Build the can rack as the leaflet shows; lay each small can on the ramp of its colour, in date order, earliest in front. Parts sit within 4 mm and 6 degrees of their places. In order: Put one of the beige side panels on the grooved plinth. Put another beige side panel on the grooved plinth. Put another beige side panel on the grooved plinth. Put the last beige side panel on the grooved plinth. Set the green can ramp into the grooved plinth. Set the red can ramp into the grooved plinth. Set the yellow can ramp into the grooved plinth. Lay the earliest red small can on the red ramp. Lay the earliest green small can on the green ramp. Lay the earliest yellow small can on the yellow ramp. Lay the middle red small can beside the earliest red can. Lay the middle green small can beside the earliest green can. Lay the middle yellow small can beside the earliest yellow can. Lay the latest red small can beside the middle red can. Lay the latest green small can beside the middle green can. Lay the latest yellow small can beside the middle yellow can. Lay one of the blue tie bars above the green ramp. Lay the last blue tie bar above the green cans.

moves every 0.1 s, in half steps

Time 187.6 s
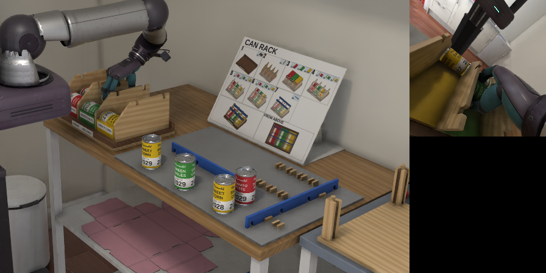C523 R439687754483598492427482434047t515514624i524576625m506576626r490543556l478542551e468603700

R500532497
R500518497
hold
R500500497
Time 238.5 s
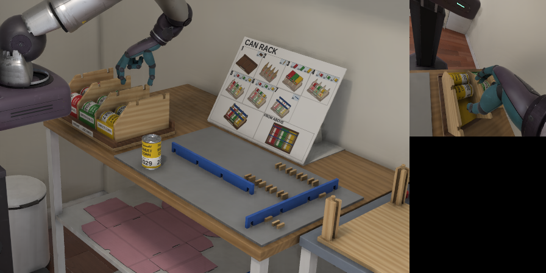C523 R456663734495600497400495505064t515507624i524586626m507586625r490540566l479540560e467566666

R526500399500580497500
R526500399501580496500
R525500400501578496500
R525498400500578494500
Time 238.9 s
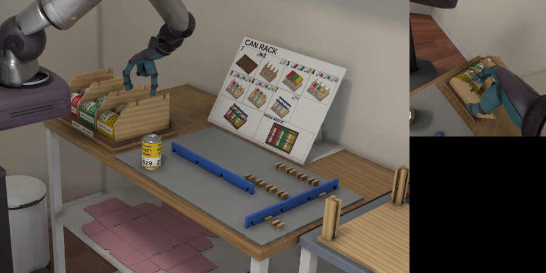C523 R461663717497600499414498551064t515507624i524586626m507586625r490540566l479540560e461556644

R525498400498578496500
R525502400500578497500
R526520396500570497500
R529538393500556497500
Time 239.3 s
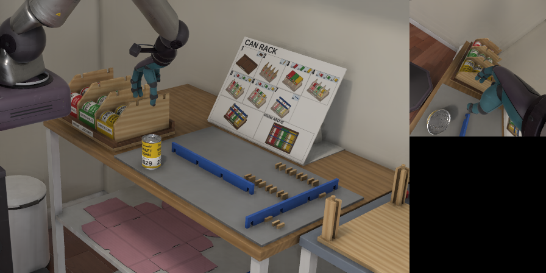C523 R465664699499600500446499584064t515507624i524586626m507586625r490540566l479540560e449550627

R528560397500536497500
R526570409
R517564431
R512550449
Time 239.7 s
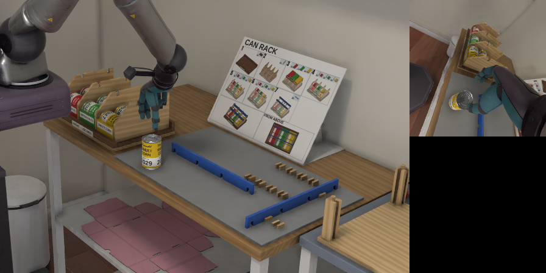C523 R470675683500600500460499591064t515507624i524586626m507586625r490540566l479540560e449555616

R506528471
hold
hold
hold
hold
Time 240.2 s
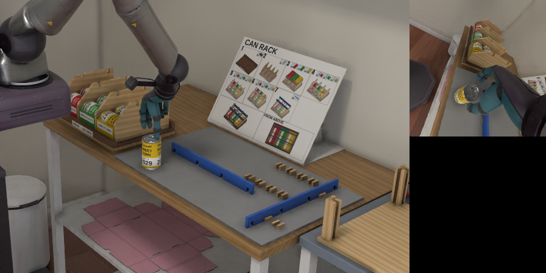C523 R471679680500600500459500591064t515507624i524586626m507586625r490540566l479540560e450558614

hold
R496500502
hold
hold
hold
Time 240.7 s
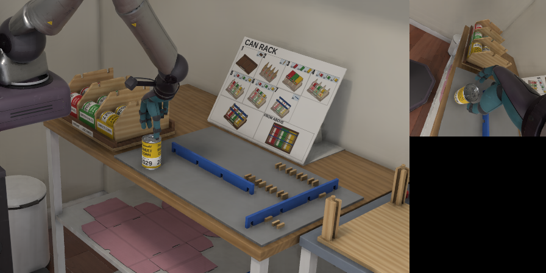C523 R471679680500600500459500591064t515507624i524586626m507586625r490540566l479540560e450558615

R497512503
R497528503
R496544502
R497552500
